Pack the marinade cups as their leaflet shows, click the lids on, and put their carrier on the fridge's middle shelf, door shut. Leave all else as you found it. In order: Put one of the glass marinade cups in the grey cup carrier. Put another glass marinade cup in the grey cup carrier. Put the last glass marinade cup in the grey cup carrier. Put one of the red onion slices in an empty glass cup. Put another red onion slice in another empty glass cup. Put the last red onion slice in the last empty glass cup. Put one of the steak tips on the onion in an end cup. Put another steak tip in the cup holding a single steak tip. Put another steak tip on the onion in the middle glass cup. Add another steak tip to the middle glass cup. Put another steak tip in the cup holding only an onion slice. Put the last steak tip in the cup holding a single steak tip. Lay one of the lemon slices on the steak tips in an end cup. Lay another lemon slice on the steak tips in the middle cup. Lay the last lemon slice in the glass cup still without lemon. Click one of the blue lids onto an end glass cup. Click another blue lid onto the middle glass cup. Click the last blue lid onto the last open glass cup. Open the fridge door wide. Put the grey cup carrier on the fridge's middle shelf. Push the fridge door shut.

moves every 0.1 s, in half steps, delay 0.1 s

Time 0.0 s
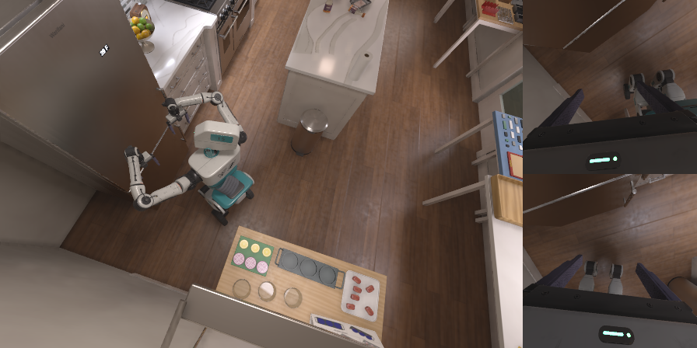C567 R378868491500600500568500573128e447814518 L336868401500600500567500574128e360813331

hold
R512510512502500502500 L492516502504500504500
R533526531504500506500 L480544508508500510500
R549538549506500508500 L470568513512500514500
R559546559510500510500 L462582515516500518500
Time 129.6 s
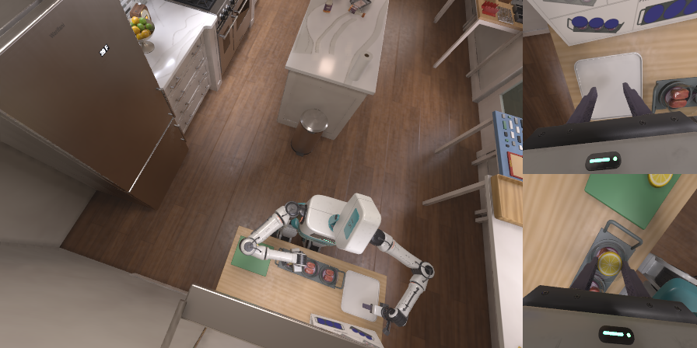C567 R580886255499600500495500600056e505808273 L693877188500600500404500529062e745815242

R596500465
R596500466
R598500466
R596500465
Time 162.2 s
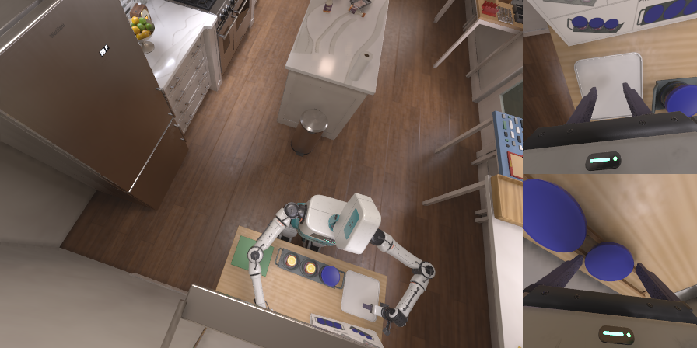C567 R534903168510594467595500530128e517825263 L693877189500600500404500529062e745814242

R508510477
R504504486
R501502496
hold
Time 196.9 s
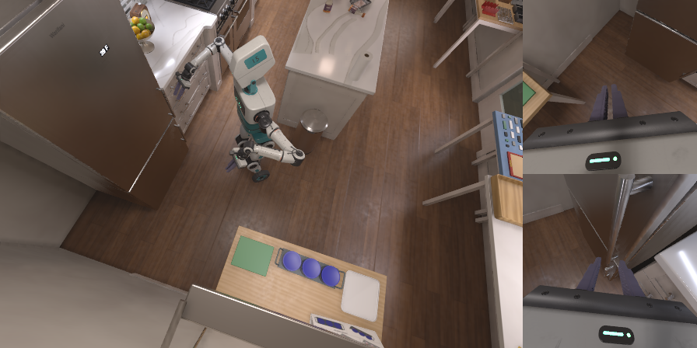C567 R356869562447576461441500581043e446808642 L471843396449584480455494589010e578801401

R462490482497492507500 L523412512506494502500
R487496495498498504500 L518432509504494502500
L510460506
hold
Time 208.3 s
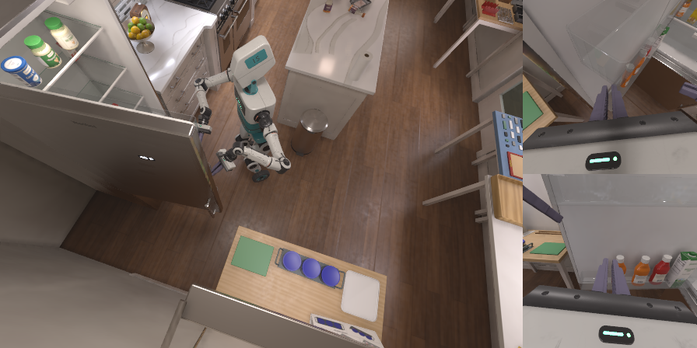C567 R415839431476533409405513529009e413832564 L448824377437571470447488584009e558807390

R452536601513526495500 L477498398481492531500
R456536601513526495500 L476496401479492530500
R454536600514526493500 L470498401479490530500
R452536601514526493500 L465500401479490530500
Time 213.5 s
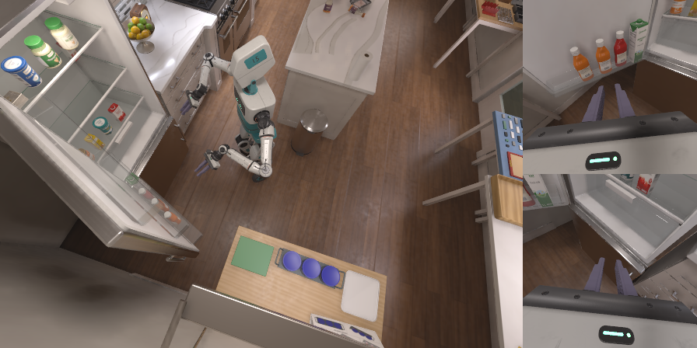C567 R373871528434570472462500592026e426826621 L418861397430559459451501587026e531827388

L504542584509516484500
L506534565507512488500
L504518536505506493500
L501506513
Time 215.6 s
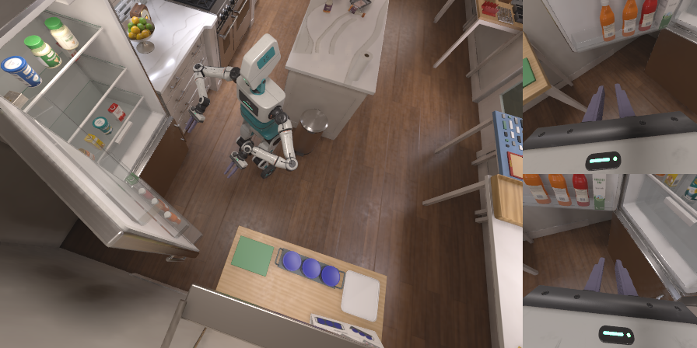C567 R391871484447570452433500574026e409826590 L472871395447570452433500574026e579830405

B482499575
B481499577
B481499580
B481498582
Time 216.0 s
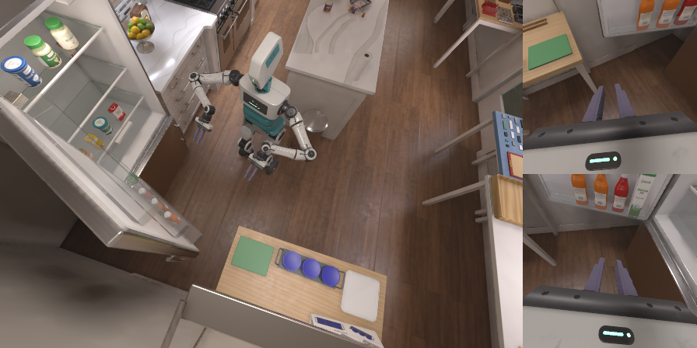C567 R410871459459570441418500557026e404826566 L509871391459570441418500557026e611830425

L502500499 B480498583
B480498583
R503498501 B480499584
B480499584
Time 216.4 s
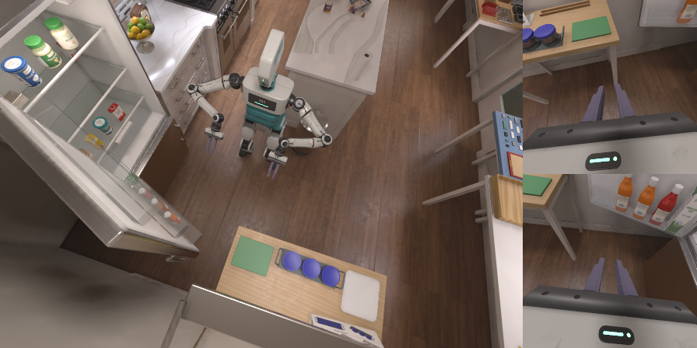C567 R438871438476570433406500534026e405826540 L551871397475569432406500534026e641830455

B480499583
B480498582
R498500500 B480498580
B481499578
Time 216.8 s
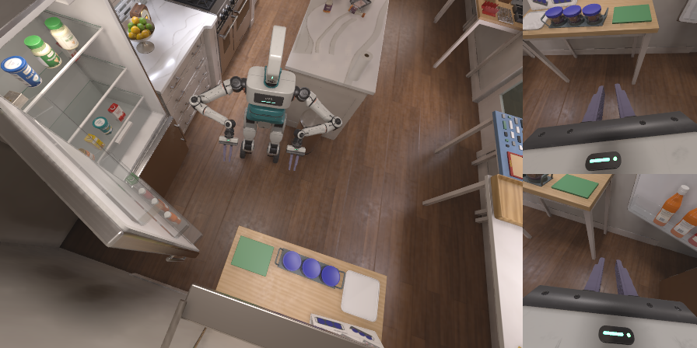C567 R471871424494570429400500509026e412826514 L590871413493569428400500509026e663830493

B482499576
L500500500 B483499573
B483499569
B484499565
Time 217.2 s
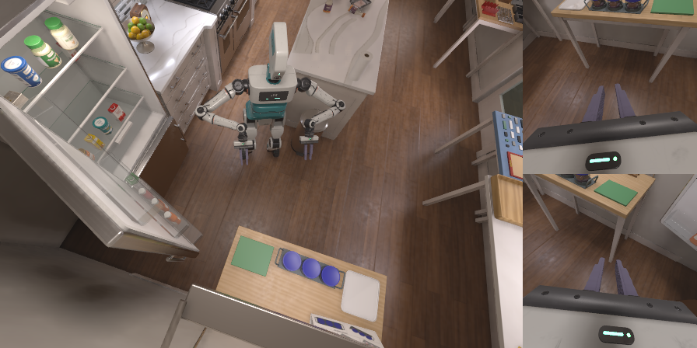C567 R502871419510570429401500486026e425826493 L621871436510569429401500486026e673830531

B485499562
R498500500 L499500498 B486499557
B487499552
B489500547
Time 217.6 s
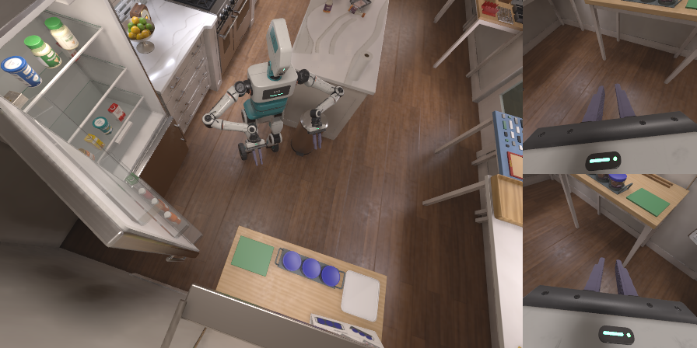C567 R528871420524570432406500467026e438826479 L642871460524570432406500467026e675830562

B490500542
B491500536
L498500499 B493500530
R497500501 B495500524
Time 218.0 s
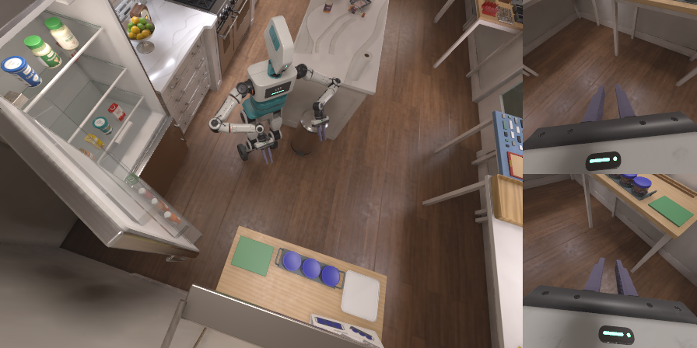C567 R544871424531570436410500456026e449826470 L652871477531570435410500456026e673830584

B496500518
R498500499 L499500497 B497500511
B498500505
hold
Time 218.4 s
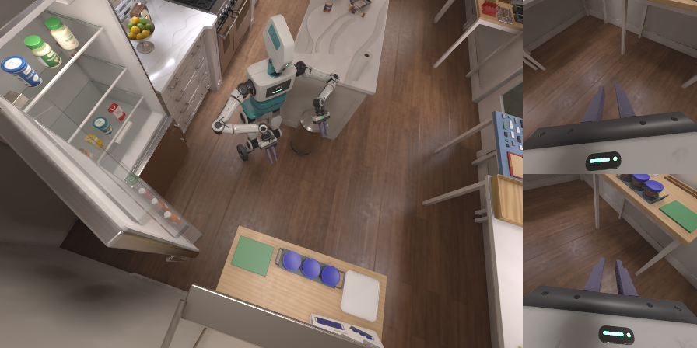C567 R553871427536570438413500450026e454826467 L657871487536569438413500450026e671831593

hold
hold
B502500501
B507500502
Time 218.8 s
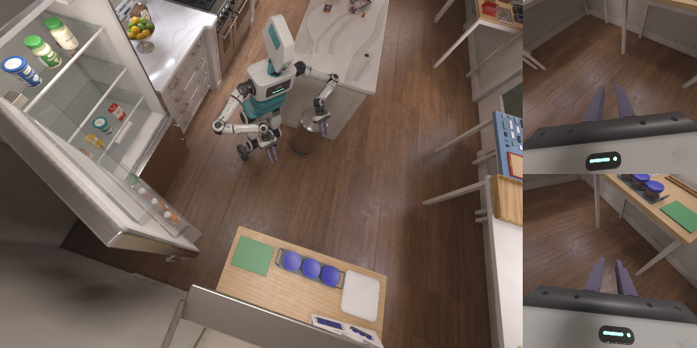C567 R553871427536570438414500450026e454826467 L657871487536570438414500450026e671831593

B514500503
B521500504
B527500505
B533500506
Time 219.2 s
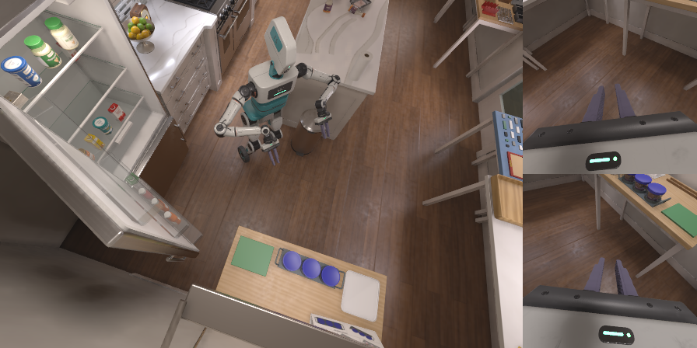C567 R558871421537570438414500449026e457826462 L662871482537569438414500449026e673831590

B538500507
B543500508
B548501509
B553501510
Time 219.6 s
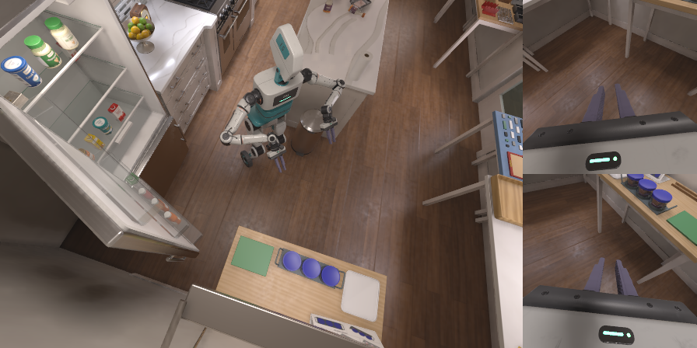C567 R571871406538570439415500447026e468826446 L672871470538569439415500447026e681831578

B557501510
B561500511
B564500512
B567501512
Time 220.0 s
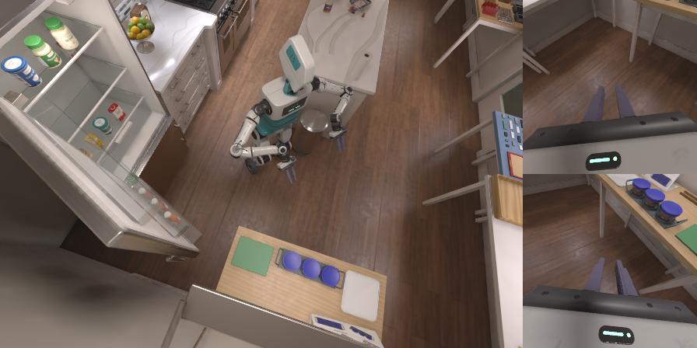C567 R590871386540570441417500444026e485826423 L689871452540570440417500444026e694831562

B569501513
B570501513
B571501513
B572501513
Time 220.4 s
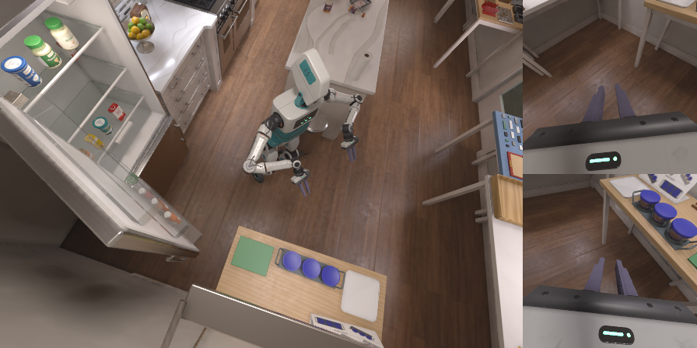C567 R610871365542570442419500441026e507826395 L707871435542570442419500441026e710831542

B572501514
B572501513
B570501513
B568501513
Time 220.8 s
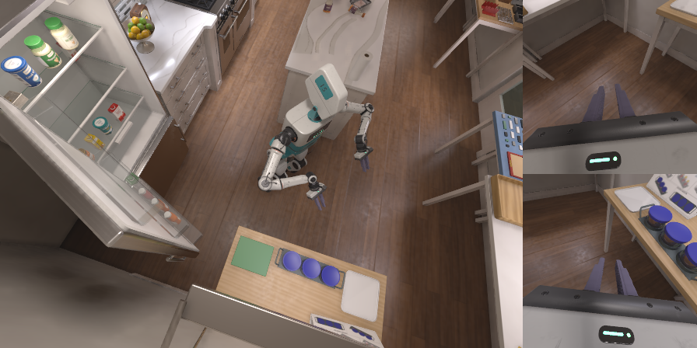C567 R638871338545570444422500438026e531826366 L732871412545570444422500438026e728831522

B566500512
B563500511
B560501511
B556501511
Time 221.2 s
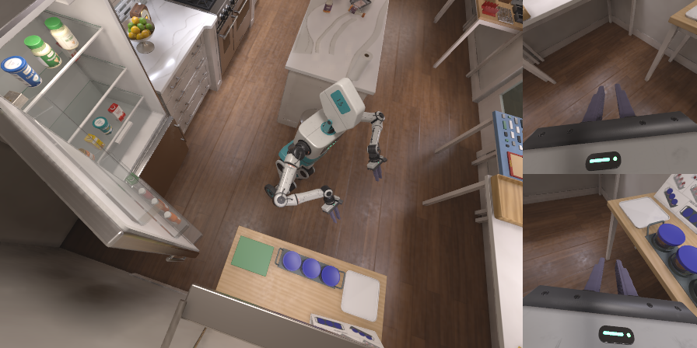C567 R661871317547570446424500435026e553826341 L753871395547570446424500435026e745831504

B552500510
B547500509
B542500508
B537500507
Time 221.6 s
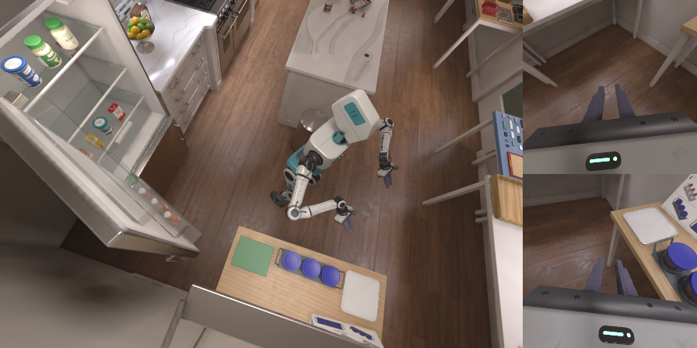C567 R680871301548570447426500433026e573826322 L769871382548570447426500433026e758831490

B531500505
B525501504
B519501504
B513500503
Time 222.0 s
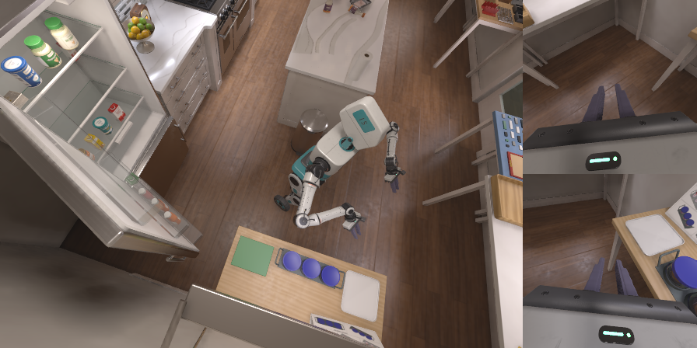C567 R691871293549570448427500432026e584826310 L778871375549570448427500432026e767831482

hold
hold
hold
hold
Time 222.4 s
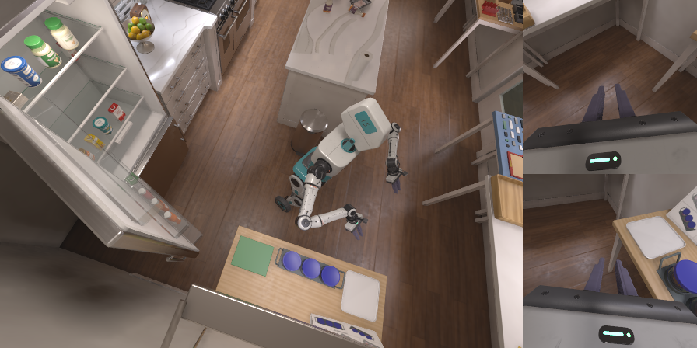C567 R693871291550570448427500431026e587826308 L781871374549570448427500431026e769831480

hold
hold
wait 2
B502500495
B505500486
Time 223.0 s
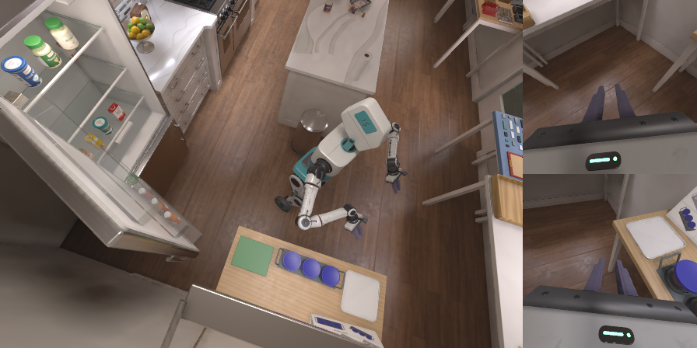C567 R693871291550570448427500431026e587826308 L781871374549570448427500431026e769831480

B509500477
L500500497 B512500469
R498500499 B515499461
B518499453
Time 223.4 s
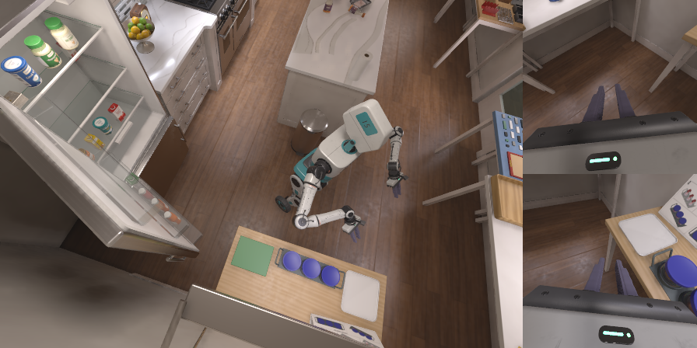C567 R687871286546570445423500436026e582826309 L779871363546570445423500436026e774831470

L498500499 B521499446
L500502497 B523499439
R498502499 B525498433
L498500499 B527498429
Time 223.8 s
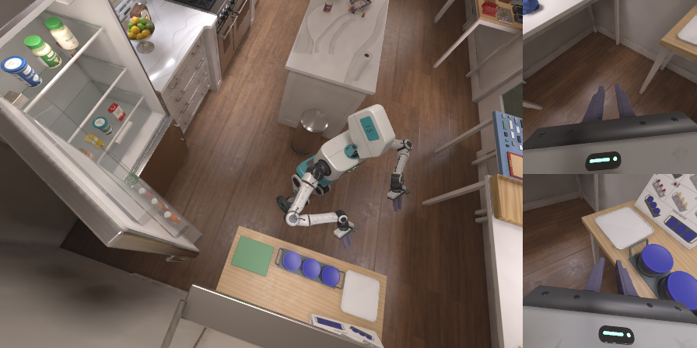C567 R668871274537570438414500449026e568826314 L772871334536570438414500449026e785831441

B528498425
B529498422
B530498420
B531498420
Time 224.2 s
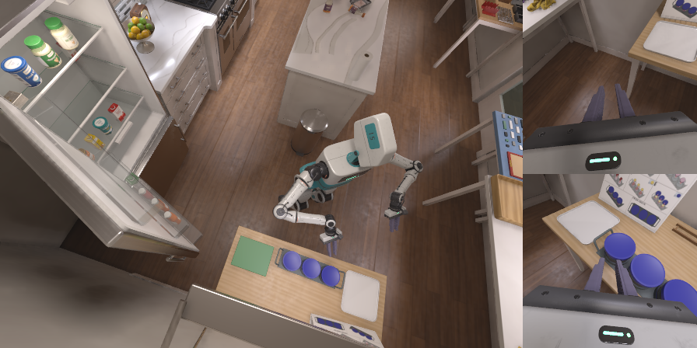C567 R639871263522570432405500470026e551826325 L754871298521570431405500470026e790831398

B531498420
B530498420
B529498422
B528498426
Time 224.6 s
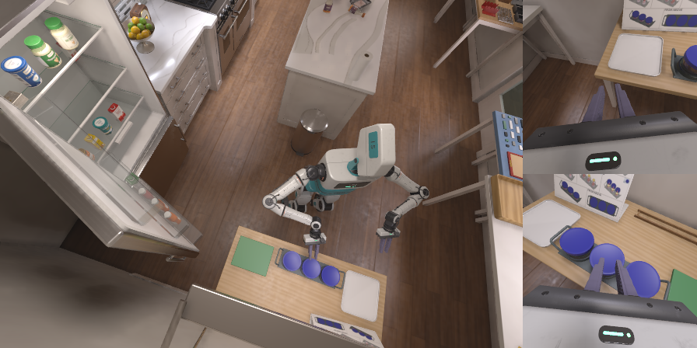C567 R606871258504570428400500494026e536826340 L726871264504570428400500494026e786831353

B526498430
B525498434
B523498440
B520499447
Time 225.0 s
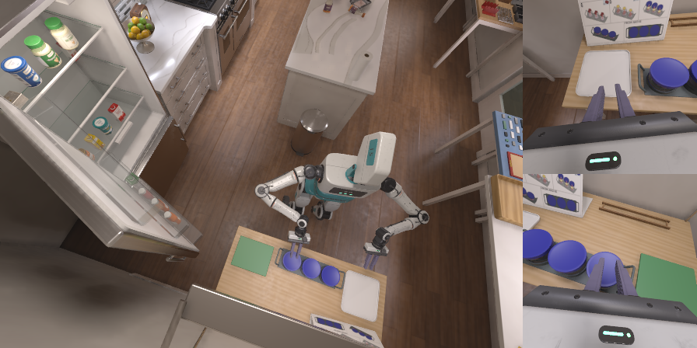C567 R577871261489570429401500516026e526826356 L695871241488570429401500516026e773831314

B517500454
R502498500 B514500462
B511499470
L503500501 B508499478
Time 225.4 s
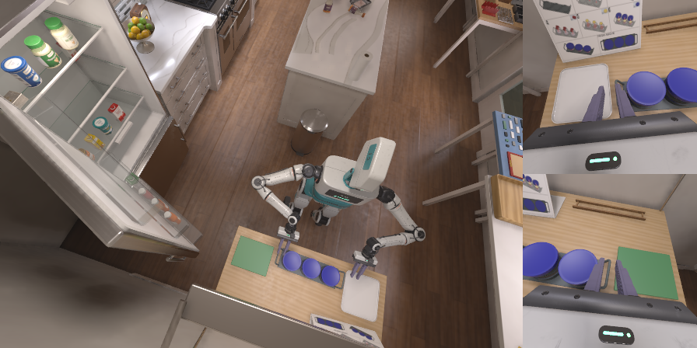C567 R558871267478570432405500530026e521826368 L672871230478570432405500530026e760831291

B505500487
R504498499
hold
hold
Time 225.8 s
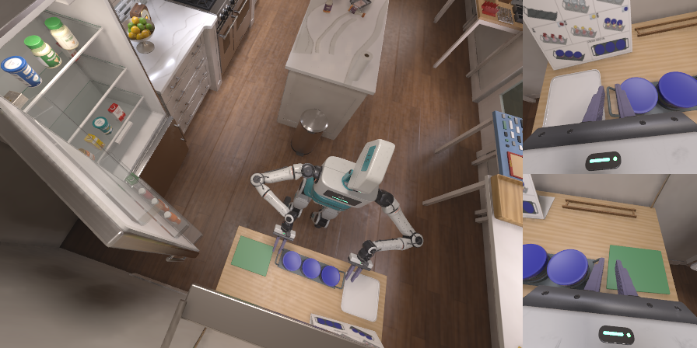C567 R552871269475570433406500535026e520826372 L665871227475570433406500535026e755831284

L500498500
R500502500
hold
hold
R505516490 L501526487
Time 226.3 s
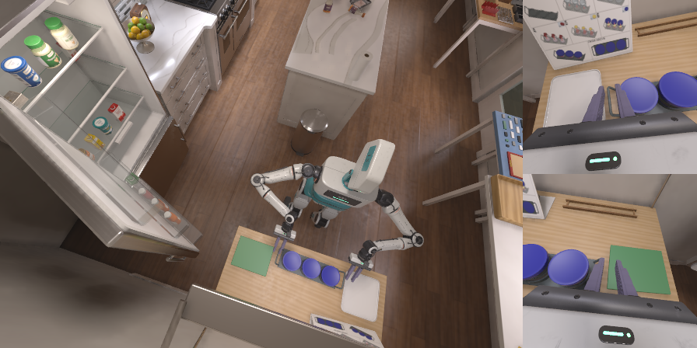C567 R553871269475570433406500535026e520826371 L665871227475570433406500535026e756831284

R509532479 L503552473
R514540474 L503560467
R515542471 L502552471
R514540475 L503532484
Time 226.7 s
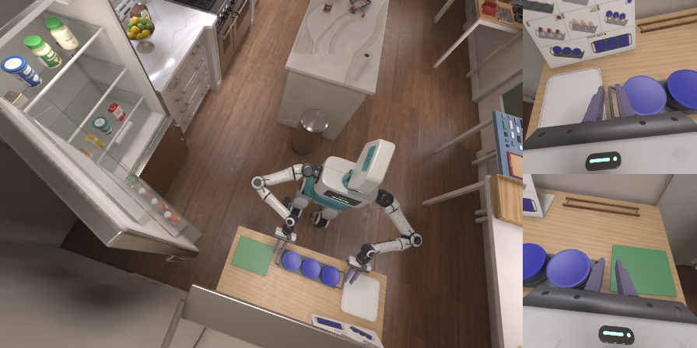C567 R554876266475570433406500535026e522830367 L665878223475570433406500534026e755834285

R509532479
R505518490
hold
R500500500
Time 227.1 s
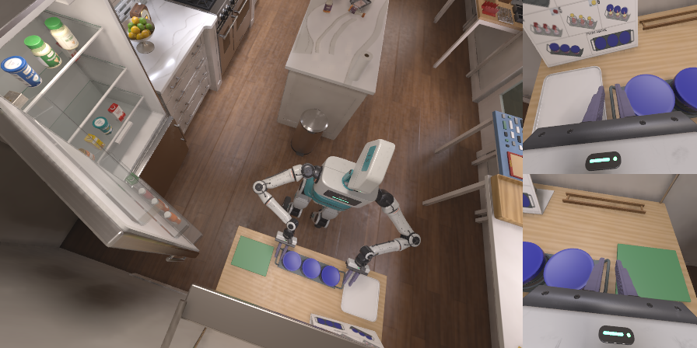C567 R557884261475570433406500535026e524834363 L666884220475570433406500535026e755835286

hold
hold
R500518500 L500520500
R500538500 L500538500
R500548500 L500548500
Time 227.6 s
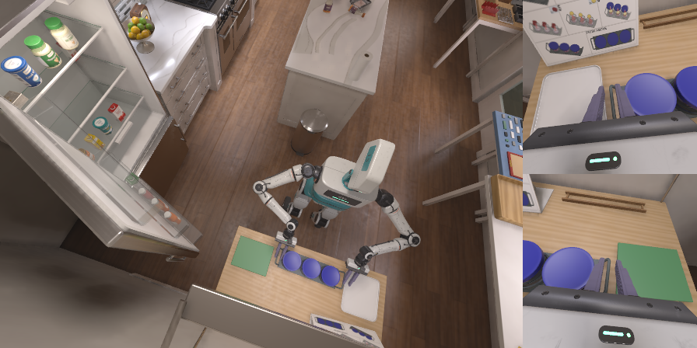C567 R557887261475570433406500535026e524834363 L666887220475570433406500534026e755836286

R500548500 L500546500
R500540500 L500542500
R500534500 L500534500
R500530500 L500530500
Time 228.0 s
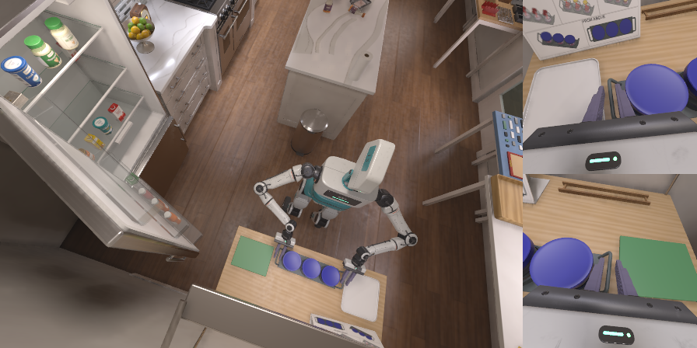C567 R557896260475570433406500535026e526838364 L666896220475570433406500535026e754840287

R501528502 L500528500e498504501
R500516500 L500518500
hold
hold
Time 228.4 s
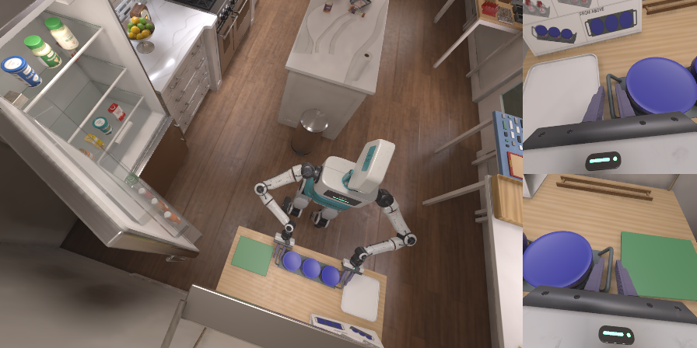C567 R557901260475570433406500535026e527840364 L666901220475569433406500535026e753841288

R500500500500500500474 L501500502500500500474
hold
hold
hold
hold
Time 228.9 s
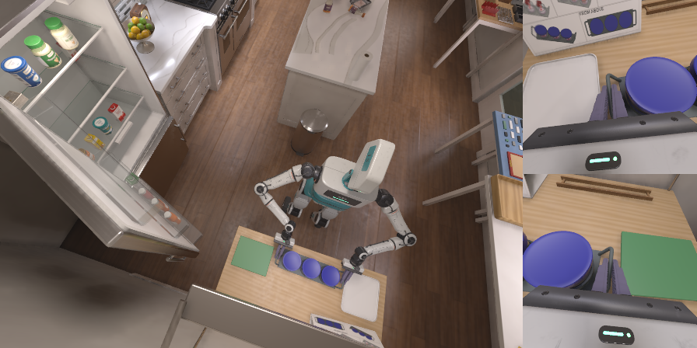C567 R557901260475570432406500534010e527840364 L666901220475569433406500535010e753841288

hold
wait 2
R500482500 L502482499
R500464500 L502464499
R497446499 L499446498
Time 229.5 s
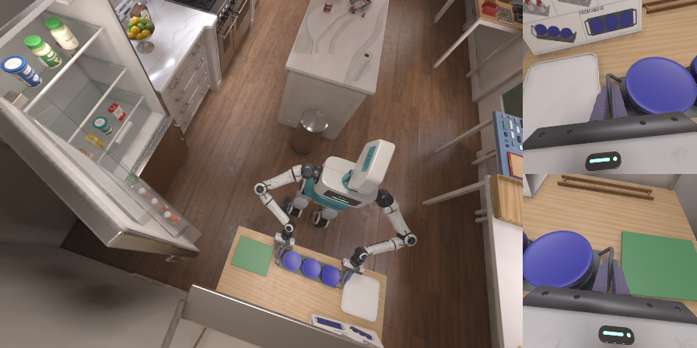C567 R557900261476570433406500534009e527840364 L666900220475570433406500535009e753841288

R495436504 L496442501
R495436508499502503500 L496438508
R495436508 L497434510498500501500
R490436514 L492434514
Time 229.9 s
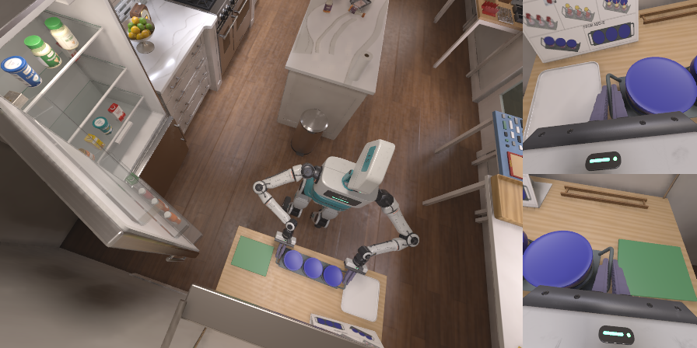C567 R557888262476570433406500534009e525835364 L665888221475570433406500535009e754837286

R485434518 L488436519
R485438518 L488440519
R489448517 L491448516e496482489
R493466509 L495468508
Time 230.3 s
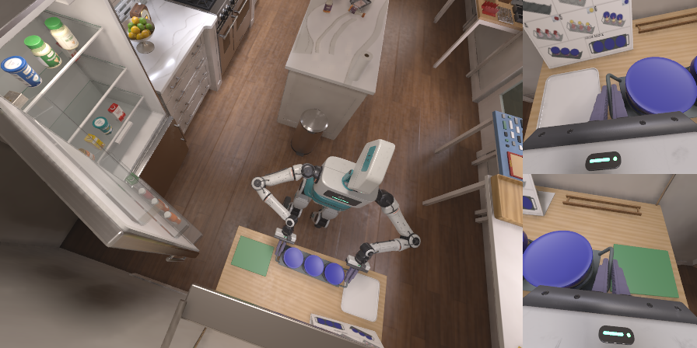C567 R554876265476570433406500534009e522830367 L663876225475570433406500535009e753834284

L500486504
hold
hold
hold
B499500498
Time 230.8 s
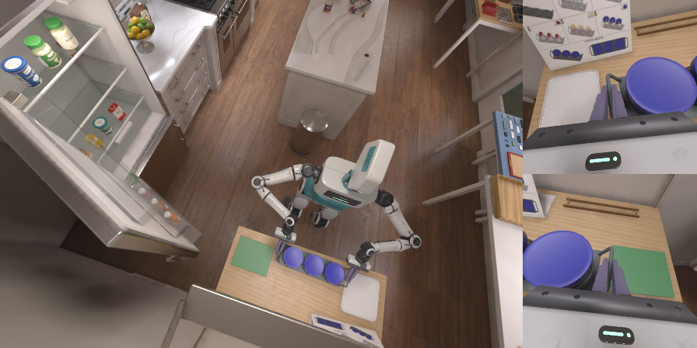C567 R554874266476570433406500534009e521828368 L662873225475570433406500535009e753833283

B498500493
B496500486
B493500478
R498494505 L499494503 B490500471
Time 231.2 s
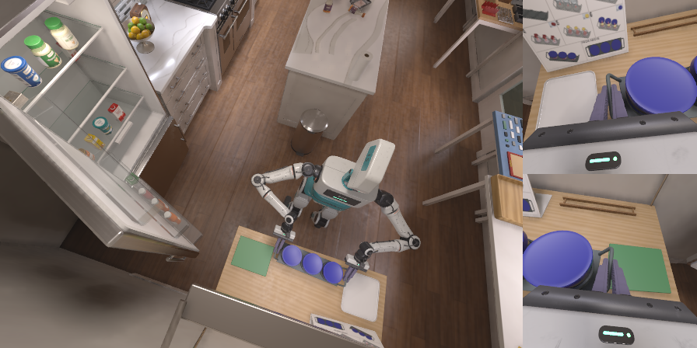C567 R551874270474570434407500537009e521828372 L658874226473570434407500537009e751833282

B488500464
B487501457
B485501451
L502494504 B482501445
